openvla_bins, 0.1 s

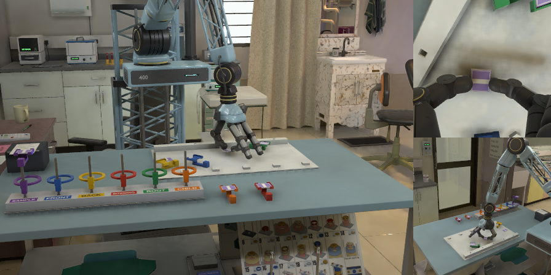R 84 45 1706, 3 97 25, 70 16 -70, 23, tips 0 -26 158, 30 118 163, 0 20 160, -30 118 163. Base. Camera 524, -1 -96 -27

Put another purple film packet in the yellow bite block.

118 124 120 128 143 132 14 128 128 128 128 127 129 128 128 128 128 126 129 128 128 128
